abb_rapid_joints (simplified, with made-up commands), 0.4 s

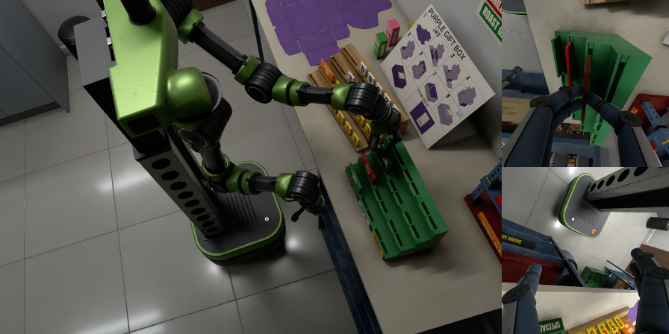R joints 42 -12 135 4 -110 -162, 279 -346 924, -17 46 -87, -52 71 48, 126, tips 0 -75 146, 12 74 147, -12 74 147. L joints -49 51 63 -16 -75 -130, 569 -338 1061, -5 -31 -95, 100 -7 -3, 1, tips 0 8 145, 12 -9 147, -12 -9 147. Torso joints 634. Base. Camera 150 -831 2210, 1 46 -89, 94 -30 -15
T_ROB_R: MoveAbsJ [41.7,-12.3,134.8,3.6,-109.8,-161.7], v10, fine, tool0;
T_ROB_R: g_MoveTo 126.1;
T_ROB_R: Set_thumb [0.0,-74.9,145.6];
T_ROB_R: Set_index [11.5,73.7,146.7];
T_ROB_R: Set_middle [-11.5,73.7,146.7];
T_ROB_L: MoveAbsJ [-48.6,51.3,62.9,-16.2,-75.3,-129.7], v10, fine, tool0;
T_ROB_L: g_MoveTo 0.8;
T_ROB_L: Set_thumb [0.0,8.5,145.2];
T_ROB_L: Set_index [11.5,-9.4,146.5];
T_ROB_L: Set_middle [-11.5,-9.4,146.7];
Set_torso [633.7];
Set_base [0.0,0.0,0.0];

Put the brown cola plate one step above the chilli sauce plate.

T_ROB_R: Set_middle [-11.5,73.6,146.7];
T_ROB_L: MoveAbsJ [-48.2,50.5,62.4,-15.7,-73.8,-129.4], v20, fine, tool0;
T_ROB_L: g_MoveTo 0.0;
T_ROB_L: Set_thumb [0.0,-4.3,139.2];
T_ROB_L: Set_index [11.5,1.0,142.2];
T_ROB_L: Set_middle [-11.5,1.2,142.3];
